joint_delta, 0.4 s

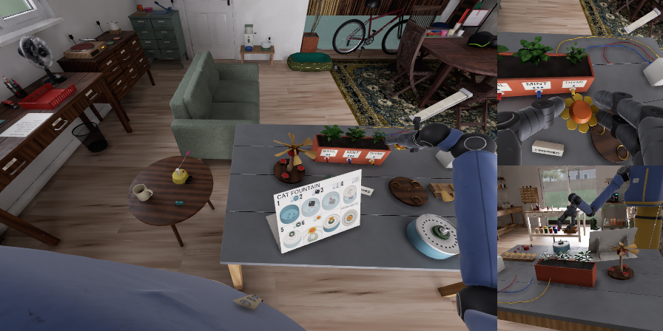R joints 42 21 -22 87 -56 -63 151, 1047 -204 1106, 70 6 -71, 25 -95 16, 39, tips 0 -32 177, 15 28 178, -15 32 179. Torso joints 901. Base. Camera 126 35 1714, 56 35 -75, 52 -86 -1

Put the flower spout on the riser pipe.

R444539589556422522550484t500506499i500497499m500492498 B500500500
